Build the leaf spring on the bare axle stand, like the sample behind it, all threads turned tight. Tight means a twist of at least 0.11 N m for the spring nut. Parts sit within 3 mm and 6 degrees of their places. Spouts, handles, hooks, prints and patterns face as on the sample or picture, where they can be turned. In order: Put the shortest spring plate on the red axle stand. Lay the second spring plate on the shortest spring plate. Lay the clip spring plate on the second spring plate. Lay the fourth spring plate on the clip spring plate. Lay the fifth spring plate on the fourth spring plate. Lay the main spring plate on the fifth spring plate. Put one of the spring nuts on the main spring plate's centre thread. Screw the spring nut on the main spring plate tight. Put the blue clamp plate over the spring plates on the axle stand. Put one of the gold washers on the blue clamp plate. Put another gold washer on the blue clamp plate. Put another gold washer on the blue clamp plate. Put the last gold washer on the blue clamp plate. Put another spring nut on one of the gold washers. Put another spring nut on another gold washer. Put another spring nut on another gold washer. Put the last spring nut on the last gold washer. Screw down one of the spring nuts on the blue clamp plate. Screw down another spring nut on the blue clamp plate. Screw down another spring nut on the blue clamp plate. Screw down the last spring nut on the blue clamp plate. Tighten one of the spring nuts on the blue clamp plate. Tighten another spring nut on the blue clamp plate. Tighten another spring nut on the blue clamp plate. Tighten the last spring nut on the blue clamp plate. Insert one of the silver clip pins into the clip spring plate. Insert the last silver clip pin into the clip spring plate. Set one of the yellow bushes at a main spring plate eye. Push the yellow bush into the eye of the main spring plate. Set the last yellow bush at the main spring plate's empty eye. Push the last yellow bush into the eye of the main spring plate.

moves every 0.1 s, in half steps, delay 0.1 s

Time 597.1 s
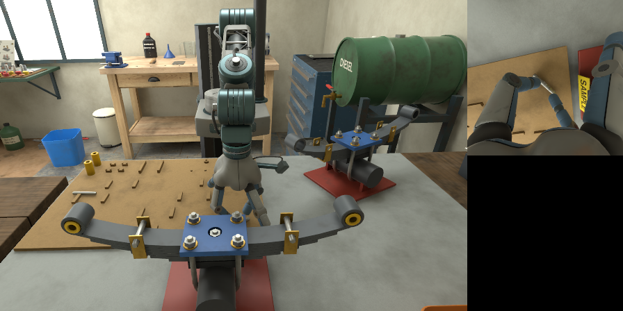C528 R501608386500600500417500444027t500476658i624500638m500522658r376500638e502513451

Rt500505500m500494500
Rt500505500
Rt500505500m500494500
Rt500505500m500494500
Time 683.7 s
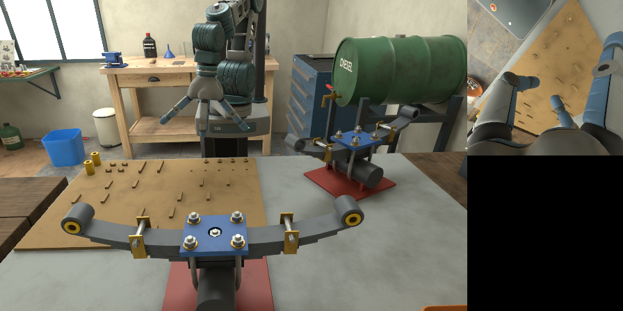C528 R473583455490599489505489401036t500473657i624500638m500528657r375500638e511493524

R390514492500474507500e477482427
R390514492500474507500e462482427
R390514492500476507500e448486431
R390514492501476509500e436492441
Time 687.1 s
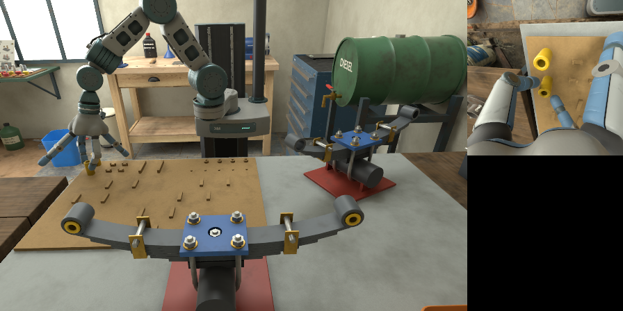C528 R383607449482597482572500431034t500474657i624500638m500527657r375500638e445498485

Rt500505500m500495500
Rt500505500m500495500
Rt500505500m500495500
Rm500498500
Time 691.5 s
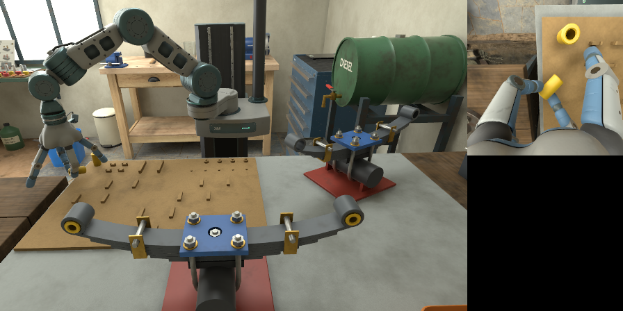C528 R374609440500600500572500431016t500484656i599500655m500518657r390500649e428511474

Rr504500502
Rr504500502
hold
Rr504500502
Rr505500503
hold
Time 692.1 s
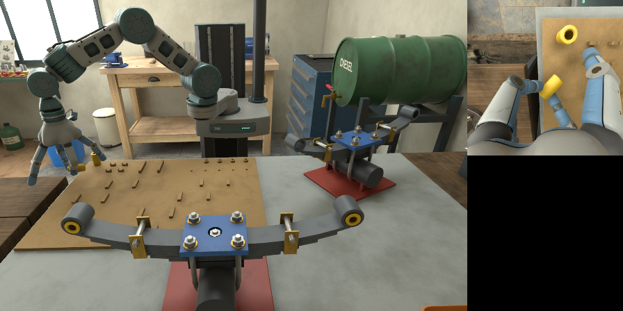C528 R374607440500600500572500431016t500484656i597500655m500518657r396500653e429510475

hold
R503492498500502500500
R511482495500504500500
R526466493500510500500
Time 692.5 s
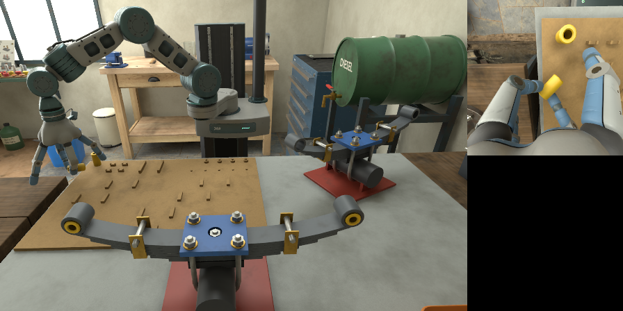C528 R374606440500600500571500430016t500484656i597500655m500518657r400500655e429510475

R544452491499514498500
R568448492499518498500
R590456496500522496500
R604466499500524496500
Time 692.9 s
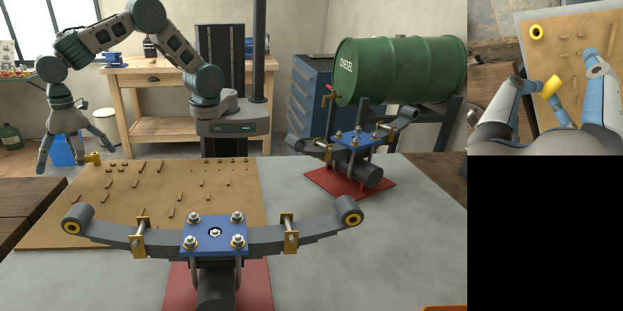C528 R386597438501600499563499422016t500484656i597500655m500518657r400500655e438504476

R608474502500524496500
R609476503500522496500
R609476503500522496500
R609478503500522496500
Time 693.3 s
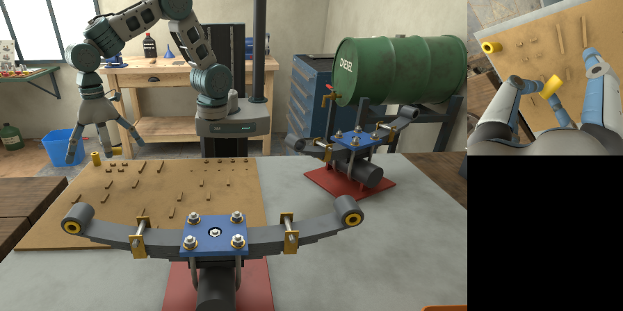C528 R409591438503600498548497412016t500484656i597500655m500518657r400500655e456496480

R609478503501522494500
R609478503501522494500
R609478503501522494500
R609476503501522494500e581490529
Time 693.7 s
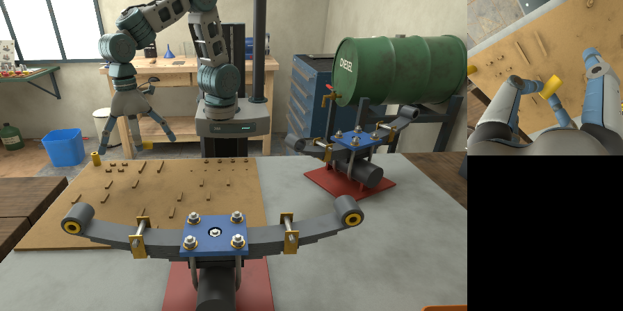C528 R433586439505600497533495406016t500484656i597500655m500518657r400500655e473491486

R608476504500522496500
R608478504500524496500
R609478506501524494500t500528481m500454460
R607478507501522494500
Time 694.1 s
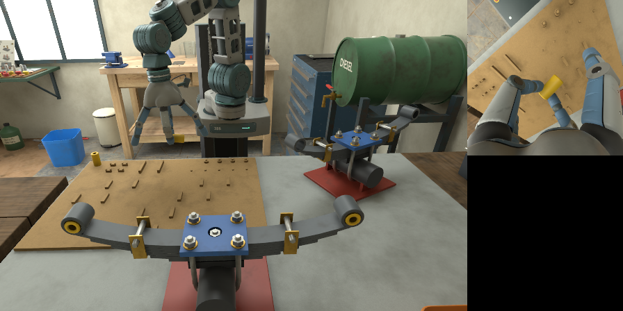C528 R456581439507600495515494401016t500484656i597500655m500518657r400500655e491489494

R610478508501522494500
R609478511501522494500
R607478512501522494500
R607480514501522494500
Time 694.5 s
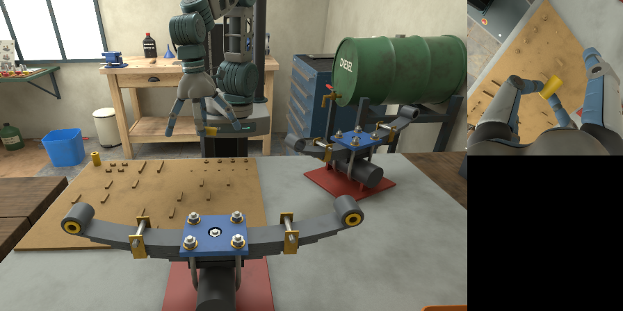C528 R483576441509599494496495400016t500483656i597500655m500518657r400500655e507489507

R607480514501522494500
R606480517501522494500
R607480519501522494500
R607482522501522494500
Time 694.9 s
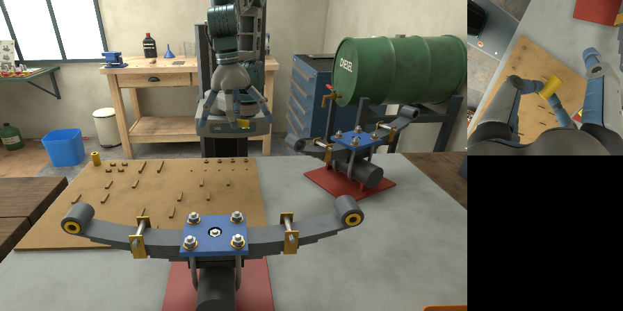C528 R503572444511599493481495402016t500483656i597500655m500518657r400500655e513489515

R606482524501522494500
R606482524500522493500
R606482527500522493500
R606482527503524493500
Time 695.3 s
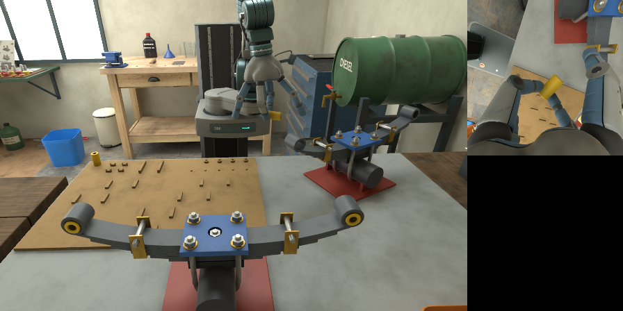C528 R526568449513599492465497406016t500483656i597500655m500518657r400500655e518490524

R606482527503524493500
R606486527501522494500
R605488530501522494500
R607490529503522493500
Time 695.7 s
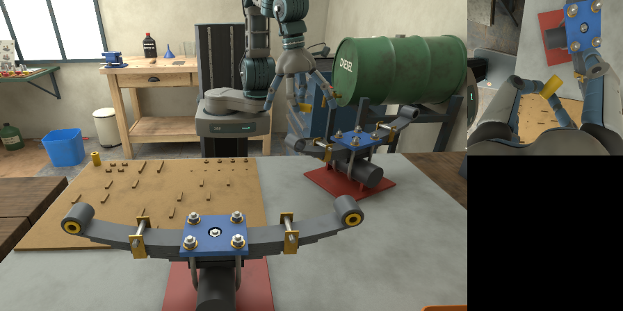C528 R549565455515598491450499414016t500483656i597500655m500518657r400500655e519490529

R607490529503522493500e523496502
R607492529502522492500
R606494532500522493500
R605498530501522494500
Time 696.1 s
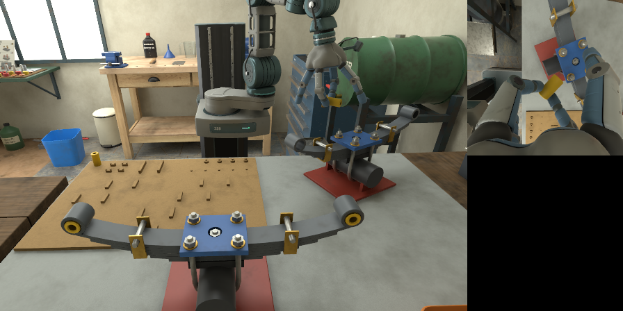C528 R575563462517598490434504425016t500483656i597500655m500518657r400500655e525489529

R605498530503522493500
R606500532503522493500
R606498532503522493500t500528482m500454459
R606498532502522492500
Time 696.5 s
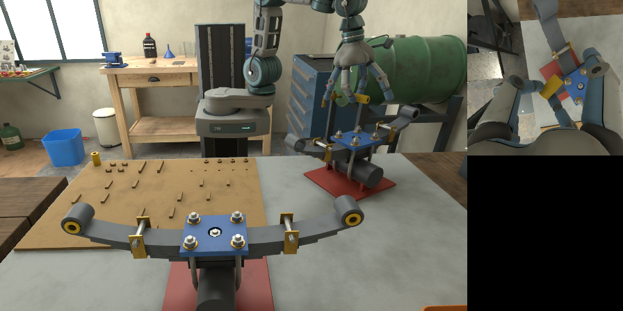C528 R596563468519598489424507435016t500483656i597500655m500518657r400500655e532489526

R605500530502522492500
R605502530503520493500
R598508527503520493500
R573528522501516494500
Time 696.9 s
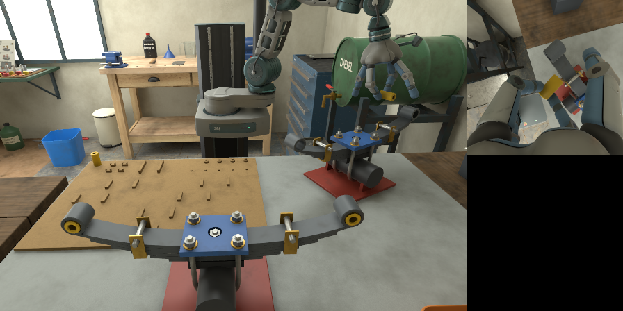C528 R619563475521597488415512449016t500483656i597500655m500518657r400500655e544492523

R545544514500510496500
R518538505
R504522500
R499508498
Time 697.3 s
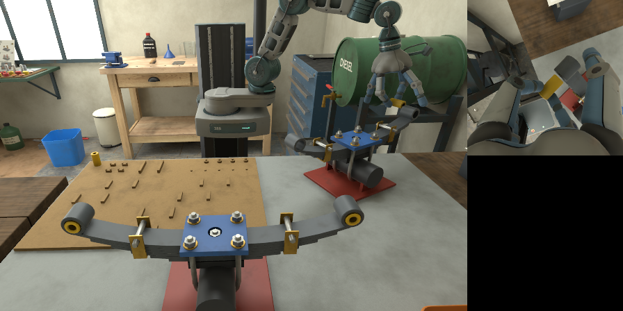C528 R627570477522597487412514455016t500483656i597500655m500518657r400500655e552495522

hold
hold
hold
hold
R498510497
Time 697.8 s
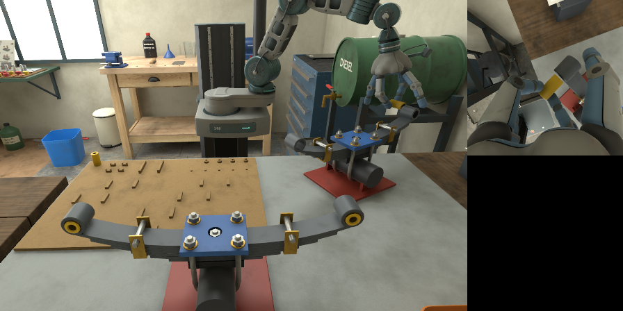C528 R627571477522597487412514454016t500483656i597500655m500518657r400500655e552495522

R498518497
R498516494
R502508492
R503502491
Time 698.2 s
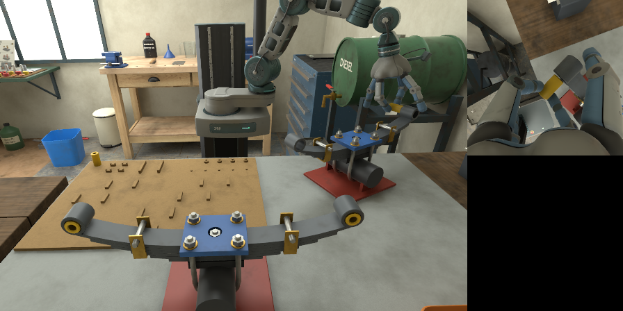C528 R627574476522597487412514454016t500483656i597500655m500518657r400500655e552496521

R505500490
hold
hold
hold
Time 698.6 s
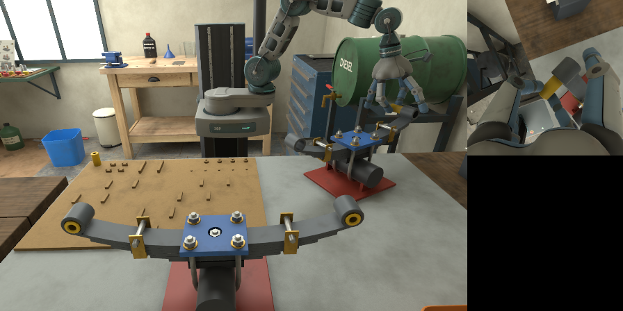C528 R628574475522597487412514454016t500483656i597500655m500518656r400500655e553496520

R505500490
R507500486
hold
hold
hold
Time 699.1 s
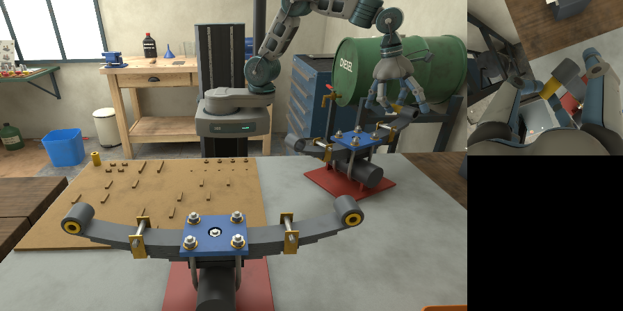C528 R628574475522597487412514454016t500483656i597500655m500518656r400500655e554497520

hold
R501500494t500515492m500473482
R499500498t500501500m500500499
Rt500498500m500502500
R499500498t500496500m500504500
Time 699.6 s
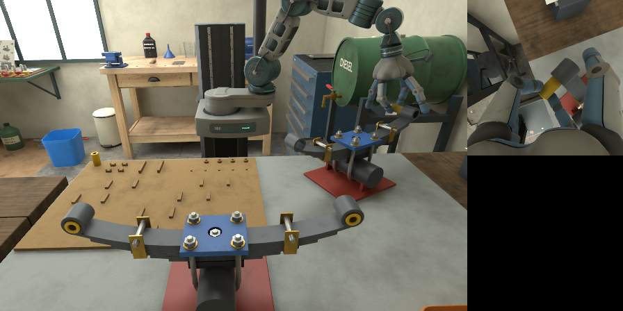C528 R628574474522597487412514454017t500482656i597500655m500519656r400500655e553496520

Rt500491500i508500496m500508500r493500496
R500500500t500489500i514500492m500509500r487500492
Rt500492501i519500488m500507501r486500491
Ri515500490r487500491
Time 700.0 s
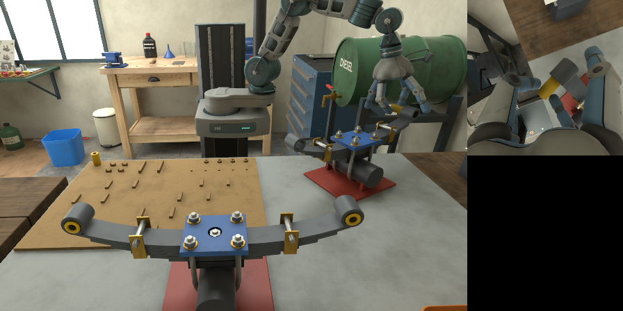C528 R628574474522597487412514454033t500474657i603500653m500526657r395500652e553496520

Rt500500501i510500493r488500491
Ri506500496r490500492
Ri505500496r493500494
Ri505500496r496500496
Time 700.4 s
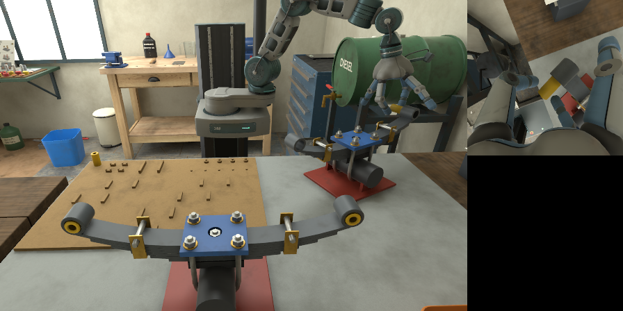C528 R628574474522597487412514454040t500471658i618500643m500529657r380500642e553496520

R499500503i504500496
hold
hold
hold
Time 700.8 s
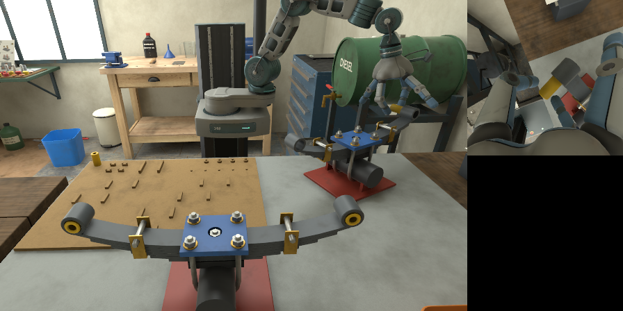C528 R628574475522597487412514454039t500471658i623500639m500529658r377500638e553496520

R499494498t500488500i500500501m500511500
R499486498t500476500m500523500
R500472500501500502500t500475500i501500500m500525500
R500460500501498502500
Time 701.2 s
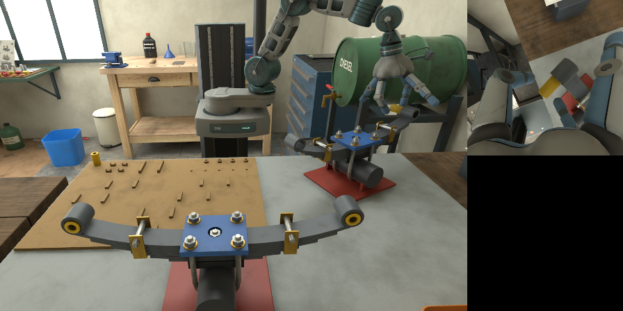C528 R628572475522597487412514454068t500455658i624500638m500542658r376500638e553496520

R501452497498488501500e498500501
R501452494494474502500
R503466491487450506500
R506482487485430510500
